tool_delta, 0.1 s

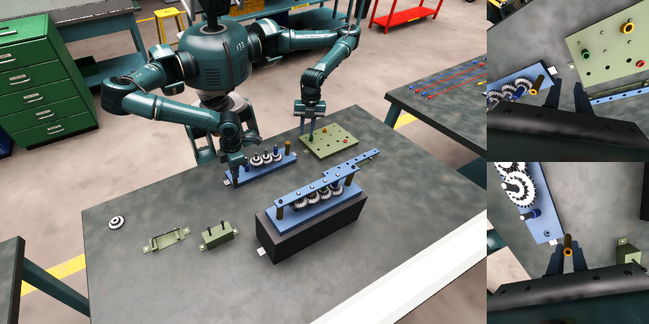R -70 675 603, -1 100 0, 39 0 -92, 16. L 209 671 802, -2 99 -16, 99 0 -16, 25. Base. Camera 779, -4 72 69, 100 6 0

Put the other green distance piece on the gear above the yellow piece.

R509463488500500493484 L535519514500516500500 B500500500
